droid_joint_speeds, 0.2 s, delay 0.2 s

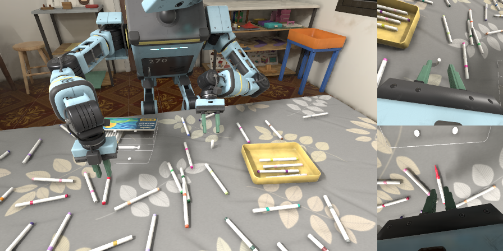R joints 128 29 -83 55 83 -87 -152, 741 -285 495, 0 0 -100, 5 100 0, 19. L joints 89 32 -60 125 15 -89 60, 602 104 502, 70 -11 -70, -15 -99 1, 40. Torso joints 41. Base. Camera 1250 -122 993, -81 17 -57, 21 98 0

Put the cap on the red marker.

[-0.01, 0.00, 0.00, 0.00, 0.00, 0.01, 0.00, 0.83, -0.01, 0.00, 0.00, -0.01, 0.00, 0.02, 0.00, 0.64, 0.000, 0.000, 0.000, 0.00]
